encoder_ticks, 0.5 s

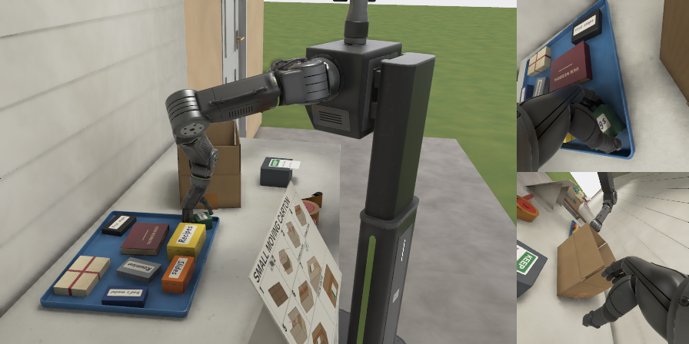R joints 77 53 -91 69 -34 66 77, 558 -232 246, 14 35 -93, -11 94 33, 70, tips 13 -2 104, 17 80 105, 4 81 105, -10 82 102, -23 82 89. L joints 77 53 -125 105 55 -63 131, 391 286 32, -25 -29 -92, -40 -84 37, 60, tips 13 -3 105, 18 -76 106, 3 -74 105, -11 -73 102, -23 -72 92. Torso joints 795. Base. Camera -515 1209 746, 55 -74 -40, -80 -60 1
2927,2648,1013,2834,1667,2800,2930,70,13,-2,104,17,80,105,4,81,105,-10,82,102,-23,82,89,2920,2651,627,3239,2678,1332,3534,60,13,-3,105,18,-76,106,3,-74,105,-11,-73,102,-23,-72,92,795,0,0,2048

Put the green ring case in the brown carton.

2927,2648,1013,2834,1667,2800,2930,70,12,-2,104,17,80,105,4,80,105,-11,82,102,-23,82,89,2920,2651,627,3239,2678,1332,3534,56,13,-2,105,18,-70,106,3,-71,105,-11,-68,102,-23,-64,92,795,0,0,2048
